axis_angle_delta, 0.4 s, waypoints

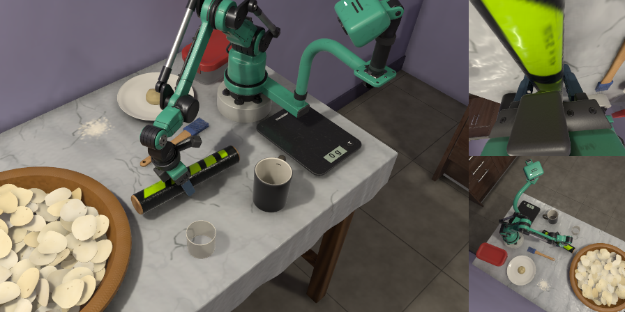R 308 133 33, -32 2 -95, -6 -100 0, 45. Camera 714 710 850, -48 -50 -72, -74 67 4

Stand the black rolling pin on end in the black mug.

position: -1.9 2.1 5.8; rotation: 0.05 -0.59 0.81 16.5; gripper: 3.5
